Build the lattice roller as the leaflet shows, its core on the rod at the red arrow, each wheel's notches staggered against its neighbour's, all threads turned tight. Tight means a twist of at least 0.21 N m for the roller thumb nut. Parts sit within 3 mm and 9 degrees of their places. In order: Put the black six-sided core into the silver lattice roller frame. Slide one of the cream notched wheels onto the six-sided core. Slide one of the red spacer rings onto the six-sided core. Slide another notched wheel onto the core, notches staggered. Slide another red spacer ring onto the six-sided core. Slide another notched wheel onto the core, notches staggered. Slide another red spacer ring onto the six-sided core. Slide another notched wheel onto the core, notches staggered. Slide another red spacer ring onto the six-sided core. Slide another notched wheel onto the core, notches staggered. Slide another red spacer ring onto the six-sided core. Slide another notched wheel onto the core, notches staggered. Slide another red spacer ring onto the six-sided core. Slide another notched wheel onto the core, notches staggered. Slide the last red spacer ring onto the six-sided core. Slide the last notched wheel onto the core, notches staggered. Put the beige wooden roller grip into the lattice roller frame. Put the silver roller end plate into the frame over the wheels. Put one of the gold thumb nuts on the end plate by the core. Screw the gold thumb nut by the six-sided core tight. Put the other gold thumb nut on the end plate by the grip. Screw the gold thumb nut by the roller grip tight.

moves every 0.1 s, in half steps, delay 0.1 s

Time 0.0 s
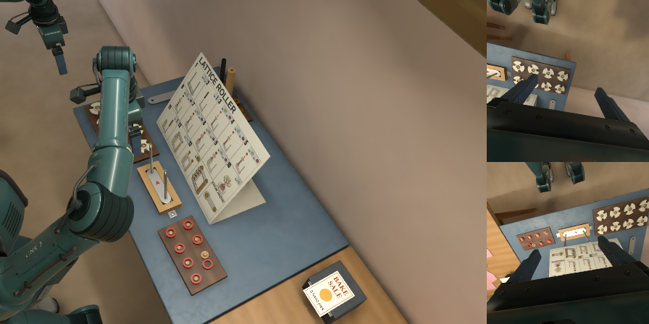C553 R463699414501600500449500586110e469657340 L403716490500600500449500586110e329672479

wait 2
L502500503502500499500
L507500507504500495500
L511502514508502490500
L516502518510502486500e489504497
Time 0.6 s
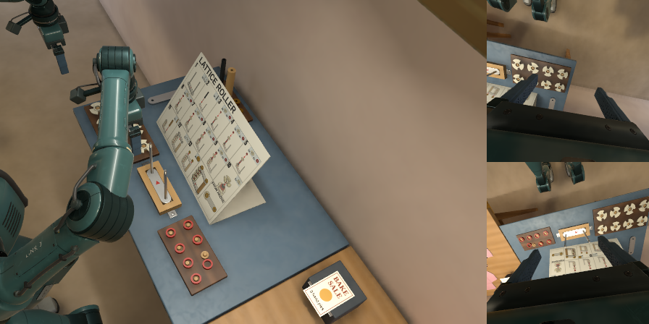C553 R463699414501600500449500586110e469657340 L404716491503600503449499586110e329672480

L518500522513502483500e488502496
L524498527516504481500e486506497
L529496531518506477500e486508497
L533490534522506475500e483508496
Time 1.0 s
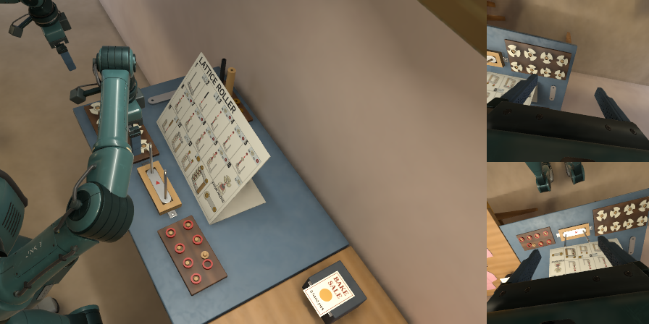C553 R463699414501600500449500586110e469657340 L408716497517598513451496587110e326674479

L537484536525508472500e480514498
L539480537528510469500e480518498
L544472536530514465500e477518498
L547460534536518463500e477520498
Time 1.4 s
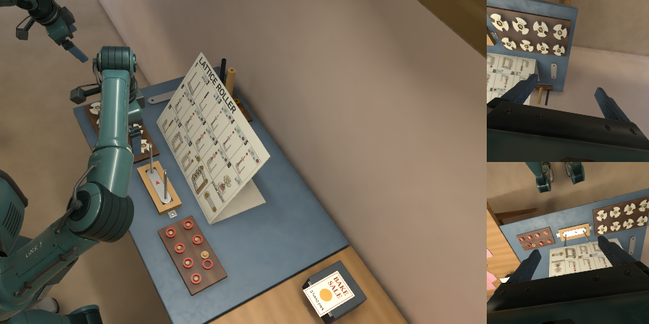C553 R463699414500600500449500586110e469657340 L417713505539587530456489589110e322676478

L549452529538520462500e480524498
L550444523541522460500e481528500
L548434517545524458500e479532501
L545424507546526457500e482534502
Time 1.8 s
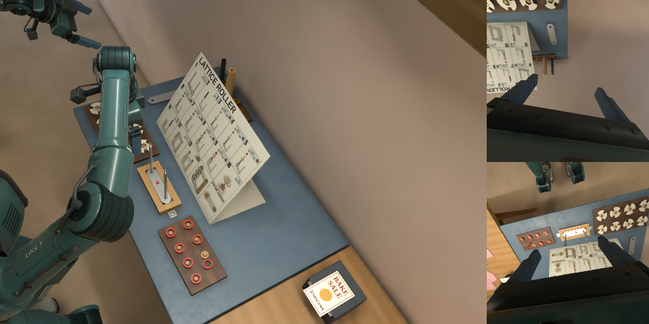C553 R463699414500600500449500586110e469657340 L427701512567559545465472589110e318681478

L540422496547526459500e485534502
L533424489551526461500e489540505
L527430483549524465500e493540507
L522438479546524469500e498538508
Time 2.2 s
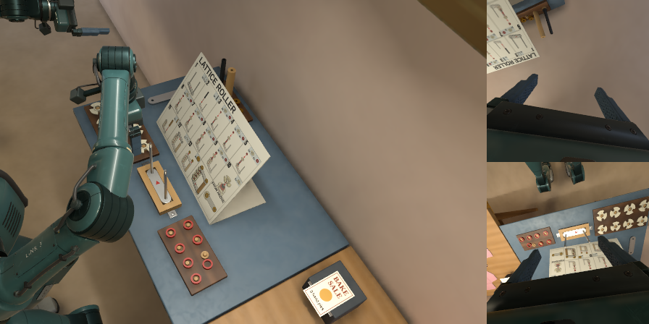C553 R463699414501600500449500586110e469657340 L435684511588518544470448580110e314689478

L518450477544522473500e502542511
L518460472545520477500
L522470463545522481500
L524480455544522484500
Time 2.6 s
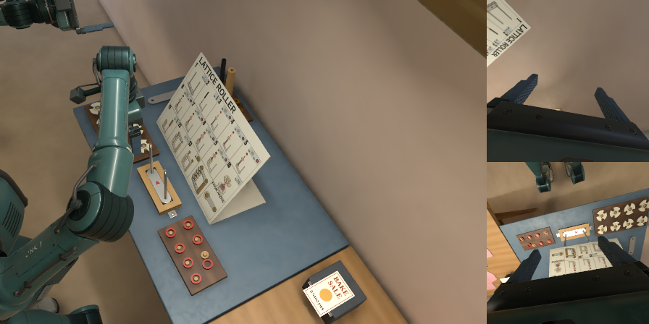C553 R463699414501600500449500586110e469657340 L440674505595488530471428563110e315697481

L526488444546524488500
L527498434548526494500
L529512425550528497500
L531524422549528500500
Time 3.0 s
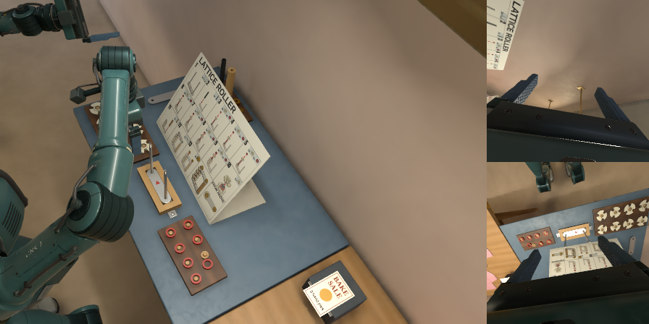C553 R463699414501600500449500586110e469657340 L445672494597476508475413543110e319704484

L532534419552528503500
L531544417553528509500
Re499500498 L527556422554526511500e533498512
L523566431556524515500
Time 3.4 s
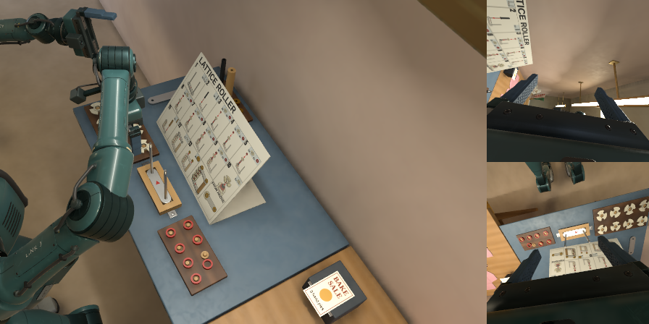C553 R463699414501600500449500586110e469657340 L453681473596485475486401505110e327708488

L521570440556522517500
Re501500502 L519580451555520520500e534488509
L516580464555516520500e530482507
L511578479557514519500e532482506
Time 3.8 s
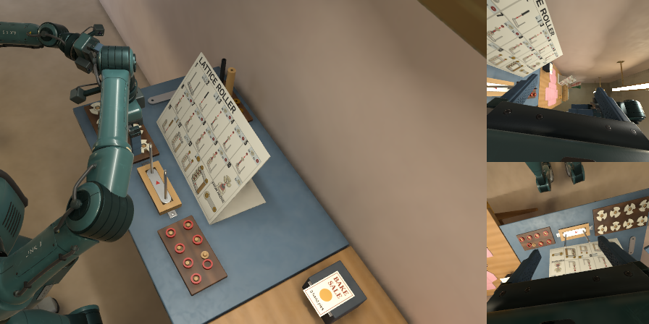C553 R463699414501600500449500586110e469657340 L458697461590513459498406465110e334706490

L509576492555510520500e529482505
L507570507553506521500e528476504
L505564520553504521500e525474503
L504554528551502518500e520474502
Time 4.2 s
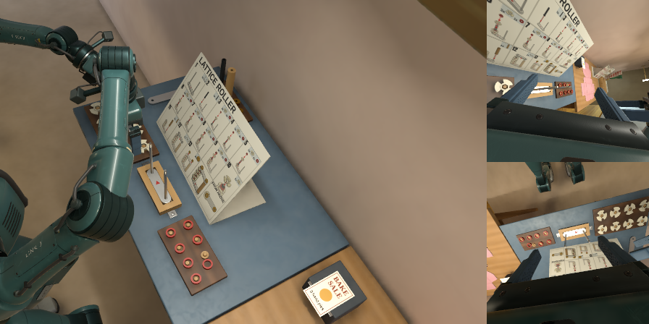C553 R463699414501600500449500586110e469657340 L460714460583544465508430429110e341702492

L501546535546498516500e519476500
L499538540544496515500e516478499
L500528545542496514500e513476499
L498520546538494512500e512476497
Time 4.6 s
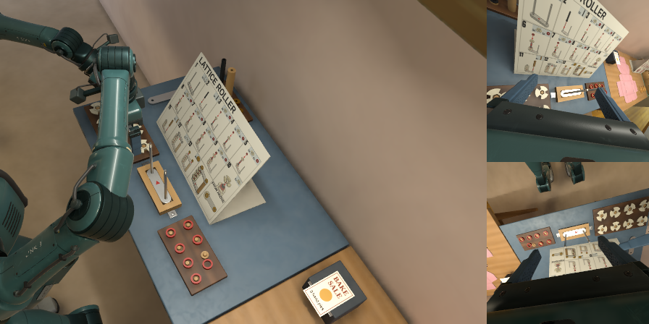C553 R463699414501600500449500586110e469657340 L460724469576563486516460410110e345696492

L497514544535494511500e508476497
L498508542531494509500e508480497
L498502539528494506500e508484497
L498500534522494505500e503486498
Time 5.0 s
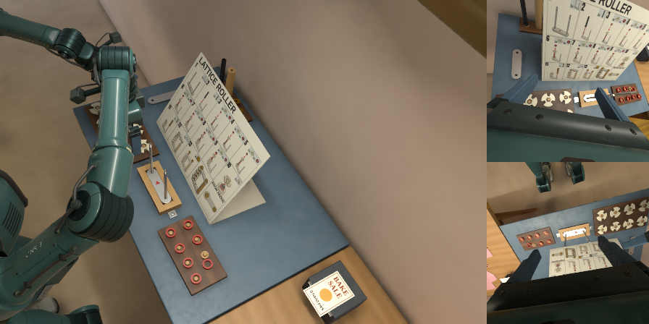C553 R463699414501600500449500586110e469657340 L460726478571570506523486404110e347691491

L497500525517496504500e503488498
L498500520514496503500
L497498514511498503500
hold
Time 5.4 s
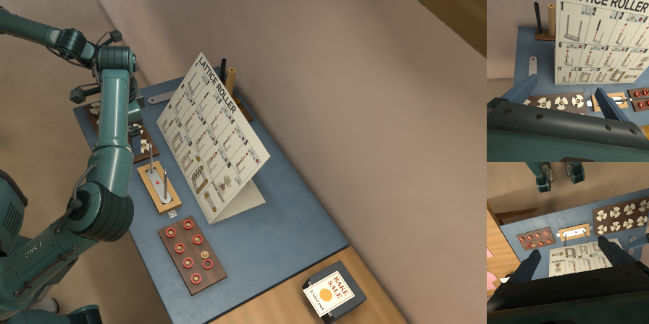C553 R463699414501600500449500586110e469657340 L459726484568571517526499403110e348689491

L499500503
hold
hold
L500500500500498500460
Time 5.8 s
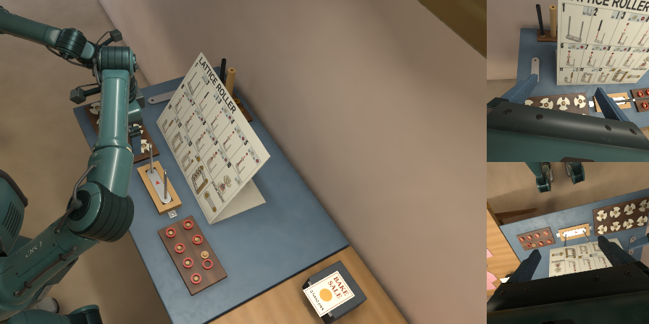C553 R463699414501600500449500586110e469657340 L459726484568571518526500403110e348689491

L500500500500498500460
L501500497500500500460
L500500500500500500460
L500500500500500500460
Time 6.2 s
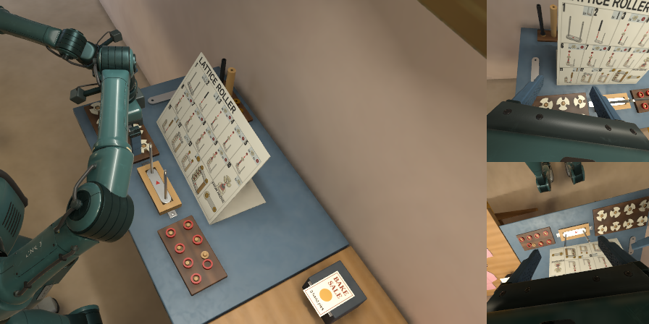C553 R463699414501600500449500586110e469657340 L459726484568571519526500404084e348689491

L500500500500500500460
L500500500500500500463
hold
hold
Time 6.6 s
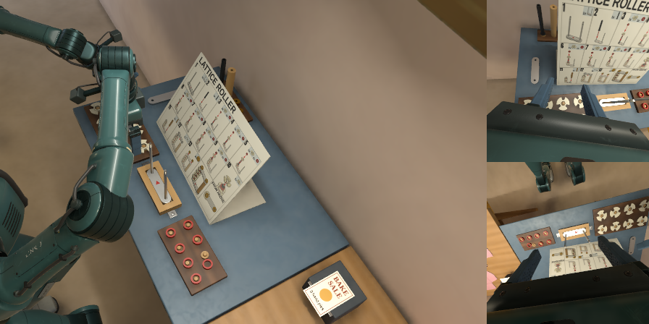C553 R463699414501600500449500586110e469657340 L459726484568571519527500404048e348689491

hold
hold
hold
B502501500
B511504500
